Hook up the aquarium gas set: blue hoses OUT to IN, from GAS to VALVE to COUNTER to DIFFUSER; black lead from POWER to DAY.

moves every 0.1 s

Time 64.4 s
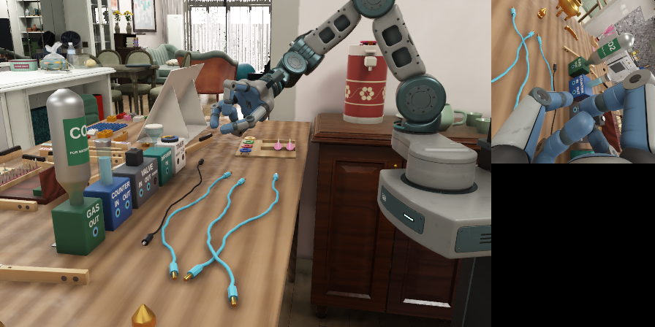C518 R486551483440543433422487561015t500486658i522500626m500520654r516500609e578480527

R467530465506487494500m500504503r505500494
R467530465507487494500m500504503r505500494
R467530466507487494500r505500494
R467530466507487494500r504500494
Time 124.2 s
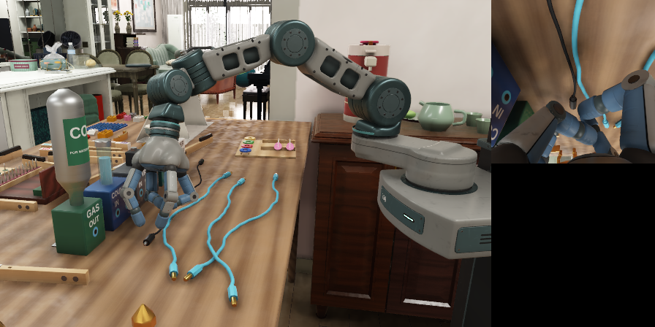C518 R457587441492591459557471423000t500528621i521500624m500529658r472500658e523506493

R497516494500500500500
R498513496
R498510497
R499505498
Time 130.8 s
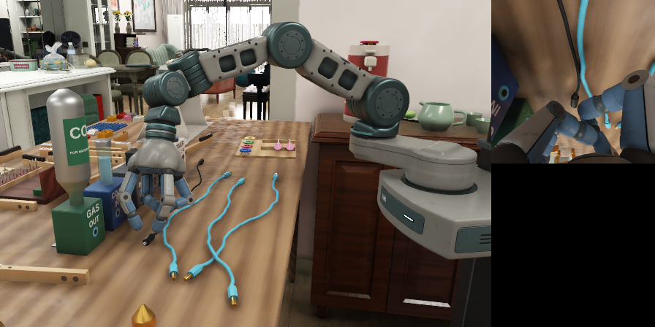C518 R456588439492591459560471425000t500528621i521500624m500529658r474500658e522507492

R500508500500496502500
R500510500500497502500e500507501
R500509500e499509501
R500507501e501504501
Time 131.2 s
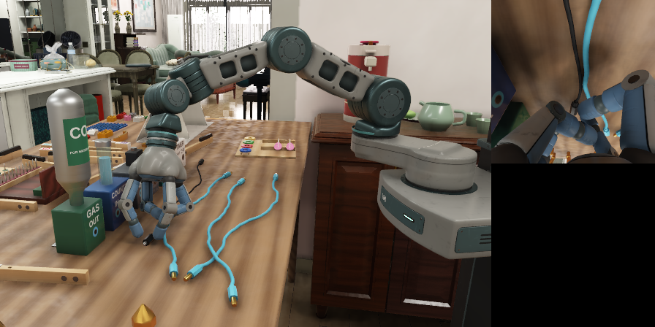C518 R455591439491591459563473428000t500528621i521500624m500529658r474500658e522509492

R500504500e498501499
Re500501500
R500501500
hold
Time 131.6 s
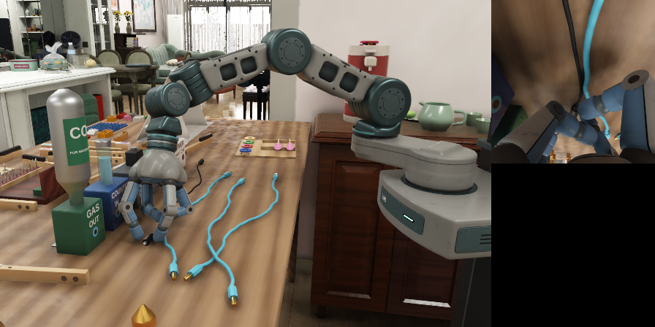C518 R456593439491591459563473428000t500528621i521500624m500529658r474500658e522510492

hold
hold
Rm500493500r506500501
hold
Rr506500501
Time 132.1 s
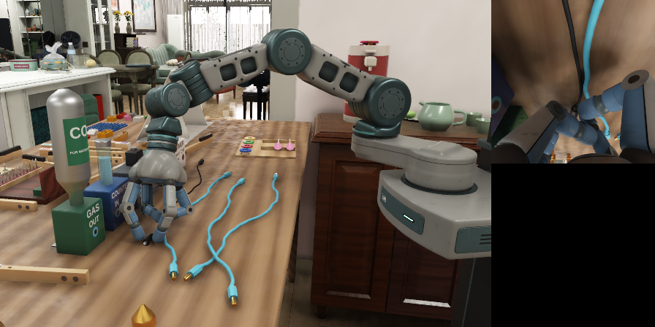C518 R455593439491591459563473428000t500528621i521500624m500527659r478500658e522510492

Rm500495499r507500500
Rm500491497r507500499
Rm500492497r509500498
Rm500495498r510500497
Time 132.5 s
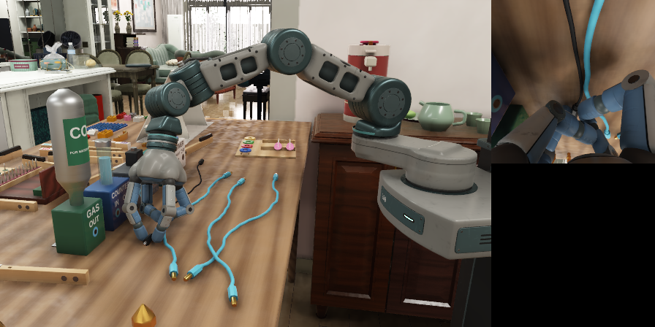C518 R455592439491590458564473428000t500528621i521500624m500526659r484500659e522510492

R500501500m500496499r511500496
Rm500494498r511500495
Rm500490496r509500495
Rm500487495r504500497
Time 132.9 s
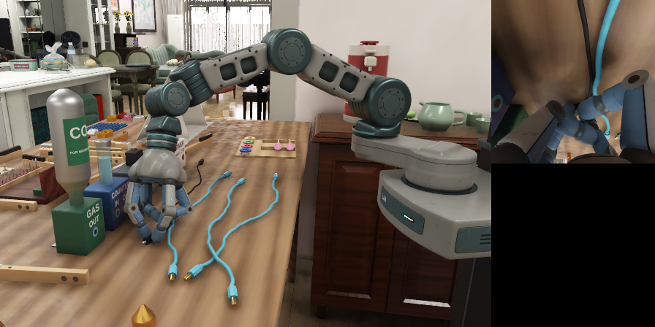C518 R455592439491590458564473428000t500528621i521500624m500526659r492500656e522510492

Rm500486494r499500499
Rr494500501
R500500500m500486494r491500503
R500499500r488500505
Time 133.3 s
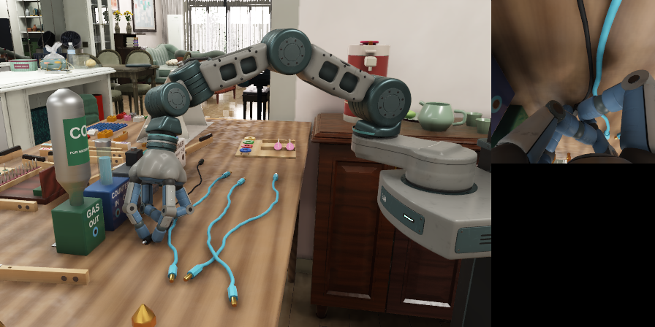C518 R455592439491591458563473428000t500528621i521500624m500525658r485500657e522510492

R500495500r489500505
R500489500r495500503
R500487500m500493498r504500499
R500489499m500496499r508500497
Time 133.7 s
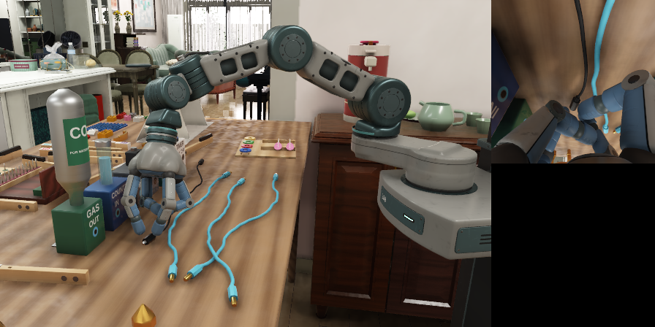C518 R455588439491591459563473427000t500527621i521500624m500525658r480500660e522508492

R500493499m500497499
R500497500
Rr502500499
Rm500496499
hold
Rt500494514m500494490r499500492
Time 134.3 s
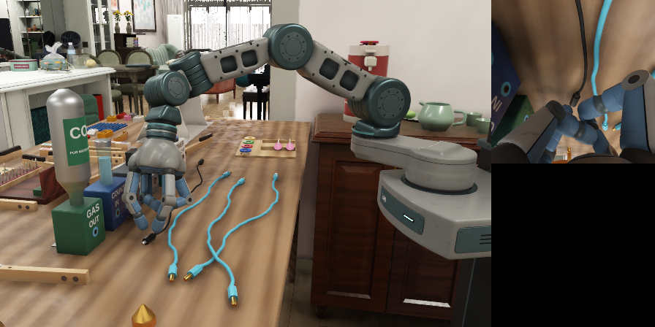C518 R455587439491591459563473428000t500528621i521500624m500526659r486500657e523508492

Rt500477535m500491466r494500470
Rt500474534m500494468
Rt500481522m500492476
Rt500491507m500492484
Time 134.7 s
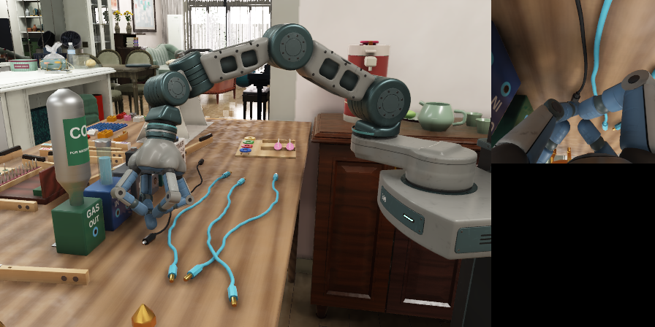C518 R455587439491591459563473428000t500505655i521500624m500522630r480500629e522508492

Rt500495503m500499493r498500496
Rr499500496
Rm500500498
hold
Rt500492501m500495502r505500502
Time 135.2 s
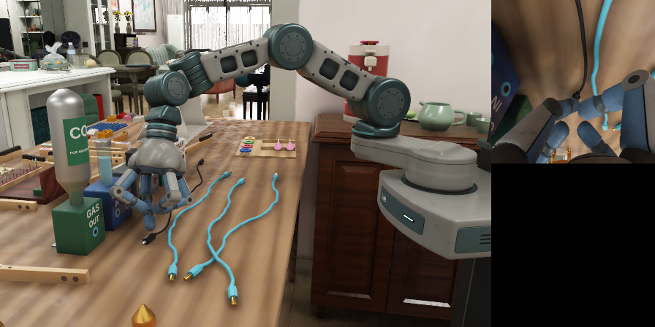C518 R455587439491591459563473428001t500501657i521500624m500521625r479500624e522508492

Rt500492501r505500502
Rt500492501m500495502r505500502
Rt500491500m500495502r505500502
Rt500493499m500495502r505500502
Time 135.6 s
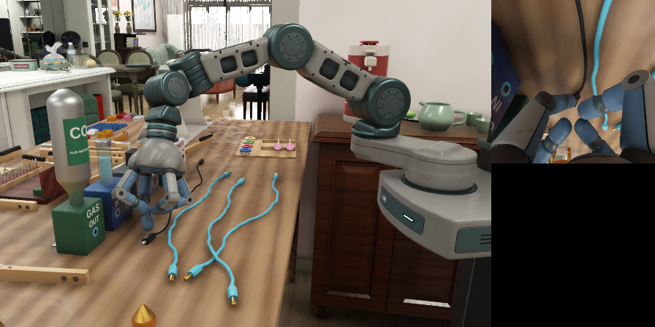C518 R455587439491591459563473428006t500490658i521500624m500515627r485500627e522508492

Rt500496499m500495501r505500501
Rm500495501r506500500
Rm500495501r506500498
Rm500495501r507500497
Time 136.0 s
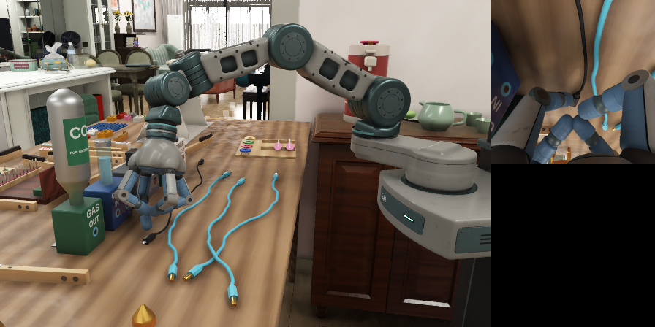C518 R455587439491591459563473428005t500487657i521500624m500511630r490500629e522508492

Rm500495501r507500496
Rm500495501r508500495
Rm500494501r508500494
Rm500494501r508500493
Rm500495501
Rm500496502
R500500500500501500500m500497502
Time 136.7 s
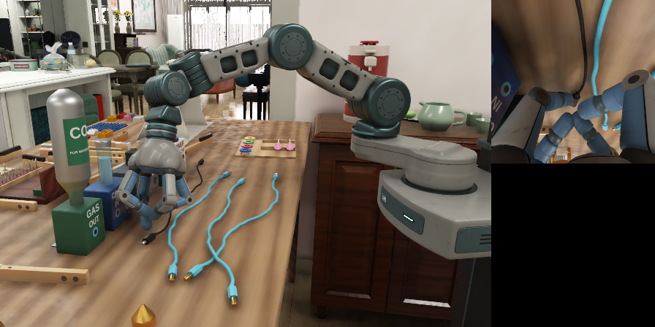C518 R455587439491591459563473428004t500487657i521500624m500509637r490500632e523508492

R500499500500504499500m500498502
R500499500500508498500m500499503
R501499499500512497500m500499503
R501499499500515497500m500499503
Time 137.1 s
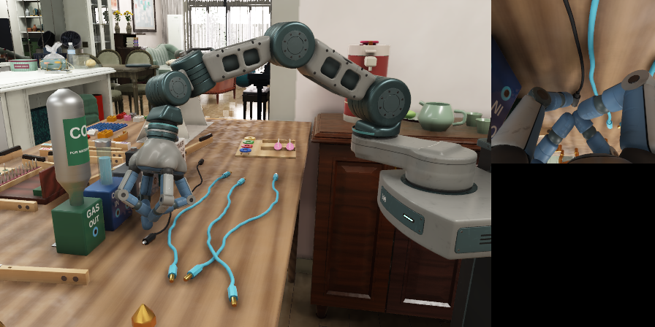C518 R455587439489591459555471421006t500487657i521500624m500511642r491500632e524506492

R501498500500517497500m500500503r509500492
R501499500500518496500m500501503r507500494
R501498500501519496500m500502504r507500495
R501499499501519496500m500503504r507500495
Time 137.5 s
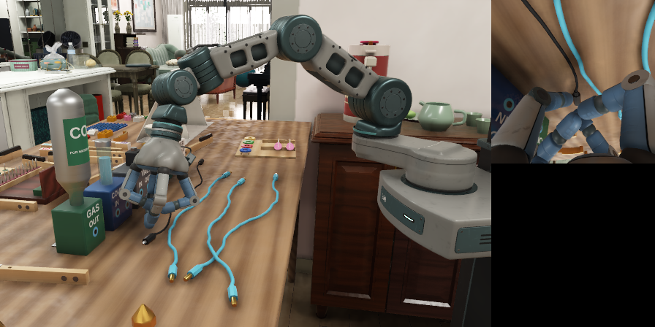C518 R456587439484592463531469410006t500487657i521500624m500512646r502500622e527503490

R501498500500519496500m500503504r506500495
R501499500500519496500m500503504r506500494
R501499500500519496500m500503504r506500494
R501499499500519495500m500504504r506500494
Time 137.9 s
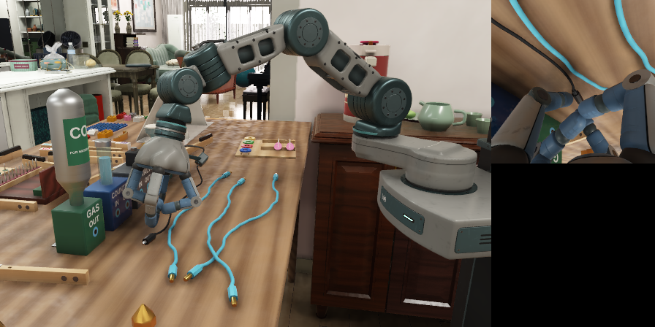C518 R456586439480593468503468405010t500487657i522500625m500516651r507500618e529500488

R501498499500519495500m500504504r506500494
R501498499501519496500m500505503r506500493
R501499499501518496500m500505503r506500493e504500494
R501499500500518496500m500504503r506500492
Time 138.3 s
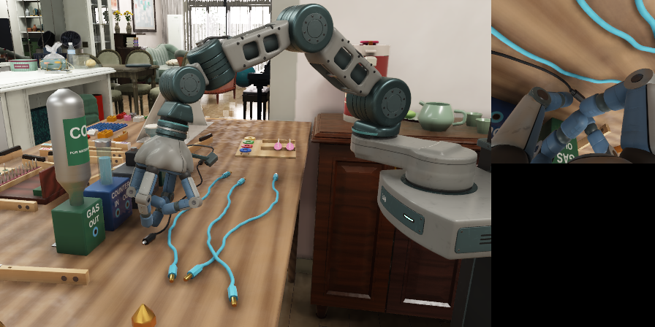C518 R456585439478594474475469408016t500487657i524500626m500521655r509500617e531499485

R500499501500519496500m500503503
R501499499500519496500r506500493
R501499498500519496500r505500494
R500498500500519496500r505500494
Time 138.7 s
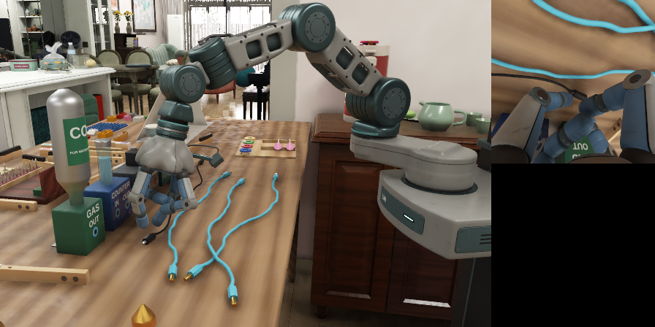C518 R457585439478595480449471419019t500487657i522500626m500524658r516500608e531498483

R500498500501519496500r505500494
R500498499501519496500r505500494
R501499499500518496500r505500494
R500499500500518496500r503500496
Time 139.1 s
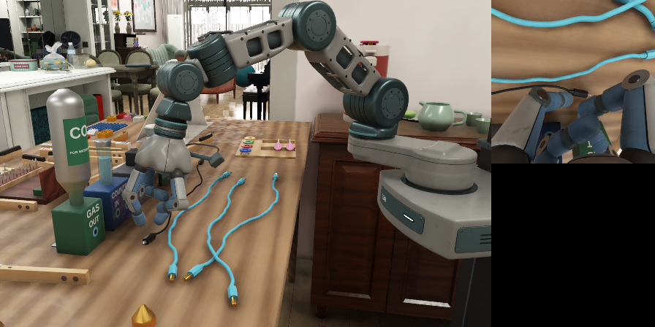C518 R457584439479597486427475436019t500487657i521500625m500524658r522500601e531497480

R500499500500519496500
R500499499500519495500
R501499499500519495500
R501499500501519496500
